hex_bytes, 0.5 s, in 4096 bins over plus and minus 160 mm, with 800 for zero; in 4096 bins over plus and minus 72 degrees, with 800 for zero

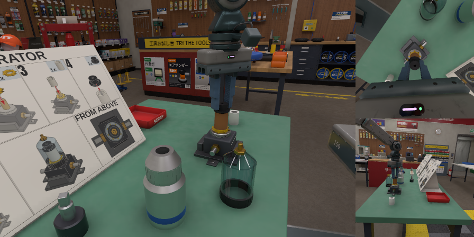R 98 153 460, 0 100 0, -92 0 -39, 25. Camera 1085, -1 38 93, 100 3 0

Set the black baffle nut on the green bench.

8068037FE8057FF18CE15
